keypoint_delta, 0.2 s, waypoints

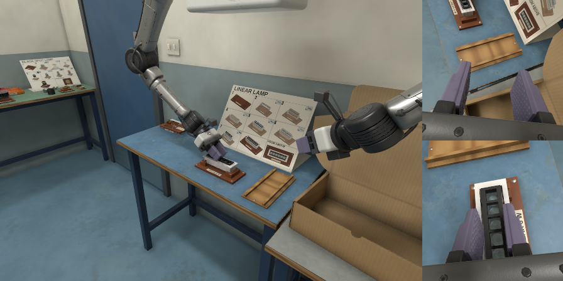R 31 451 834, 62 58 -54, -66 0 -75, 26. L 254 274 558, -28 57 77, 94 0 34, 50. Base. Camera 526, 0 42 91, 100 1 0

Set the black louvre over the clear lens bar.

R500500500510500511490500489 B500500500
